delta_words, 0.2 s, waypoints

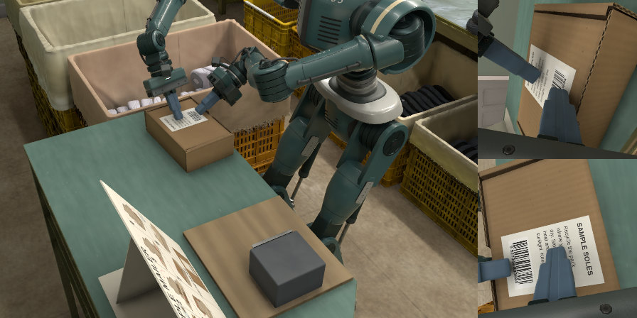R -152 879 1293, 34 87 -37, -82 7 -57, 0. L -91 884 1331, -71 52 -47, 42 86 30, 0. Base. Camera 966, 1 62 78, 100 -2 0

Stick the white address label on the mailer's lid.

R right 18 down 6 away 14 tipaway 3 tipright 4 L left 2 down 10 near 1 tipaway 1 tipright 1 B500500500
